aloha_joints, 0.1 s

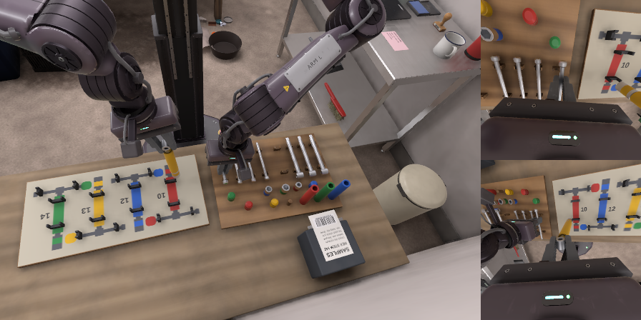R joints 87 40 -94 109 -72 1 -22, 438 -82 1023, 0 24 -97, 0 -97 -24, 17. L joints 60 26 -86 86 -72 -22 143, 442 51 866, 0 -11 -99, -2 -99 11, 7. Torso joints 840. Base. Camera 754 -50 1522, -44 21 -87, 23 97 11
[1.054, 0.448, -1.504, 1.502, -1.260, -0.385, 2.498, 0.06, 1.514, 0.707, -1.637, 1.903, -1.265, 0.014, -0.382, 0.15, 0.840, 0.000, 0.000, 0.000]

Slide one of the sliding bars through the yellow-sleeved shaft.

[1.012, 0.556, -1.398, 1.534, -1.124, -0.220, 2.350, 0.00, 1.515, 0.707, -1.636, 1.904, -1.266, 0.015, -0.382, 0.00, 0.840, 0.000, 0.000, 0.000]
